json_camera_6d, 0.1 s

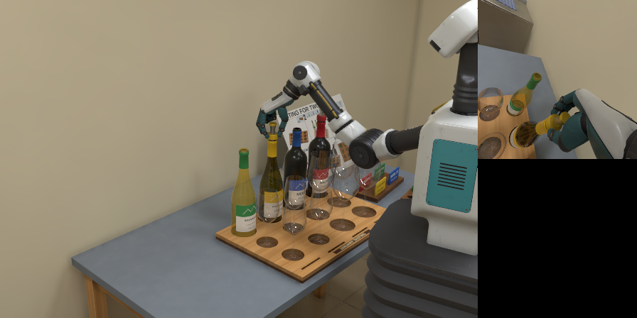R 108 -82 1893, 0 92 38, -100 0 0, 24, tips 15 26 124, 25 64 125, 5 65 125, -10 43 56, -22 42 51. Base. Camera 989, 0 -92 -39
{"arm": {"position": [0.108, -0.082, 1.893], "rotation": [0.004, 0.384, -0.923, -1.000, 0.000, -0.004], "gripper": 0.024, "thumb": [0.015, 0.026, 0.124], "index": [0.025, 0.064, 0.125], "middle": [0.005, 0.065, 0.125], "ring": [-0.010, 0.043, 0.056], "little": [-0.022, 0.042, 0.051]}, "base": [0.000, 0.000, 0.000]}

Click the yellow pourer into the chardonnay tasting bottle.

{"arm": {"position": [0.108, -0.087, 1.891], "rotation": [0.003, 0.386, -0.922, -1.000, -0.003, -0.005], "gripper": 0.009, "thumb": [0.019, 0.063, 0.108], "index": [0.021, 0.043, 0.117], "middle": [0.005, 0.046, 0.116], "ring": [-0.010, 0.042, 0.056], "little": [-0.021, 0.041, 0.052]}, "base": [0.000, 0.000, 0.000]}
